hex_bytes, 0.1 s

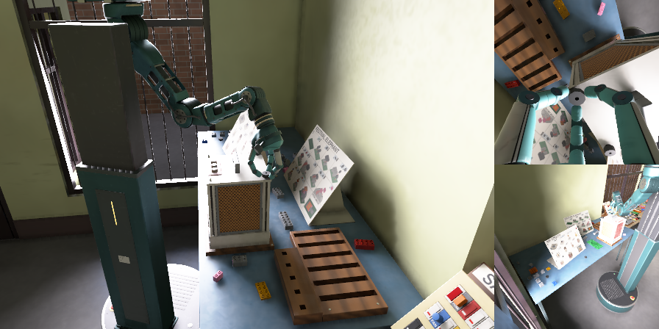R 60 507 964, 0 100 0, -65 0 76, 30, tips 0 -24 152, 20 12 151, -21 12 152. Base. Camera 1565, 0 44 90, 100 1 0

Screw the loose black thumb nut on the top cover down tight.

8057FF8007FA8047BCC6F8007F380180F80B809800800800800800800
